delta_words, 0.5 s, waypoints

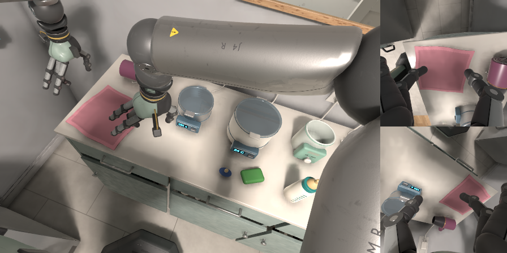R -65 491 328, -11 99 12, -96 -7 -29, 74, tips 0 -52 145, 23 102 129, 0 40 146, -23 102 129. L -354 543 545, -2 100 -2, 49 3 87, 74, tips 0 51 145, 23 -102 129, 0 -40 147, -23 -102 129. Camera 704, 8 84 54, 100 -10 0

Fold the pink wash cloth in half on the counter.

R left 38 down 18 away 46 tipaway 4 ccw 17 tipleft 2 close 19t500511500i500500500m500494500r500500500 L right 1 down 9 close 20t500488500i500499500m500508500r500499500
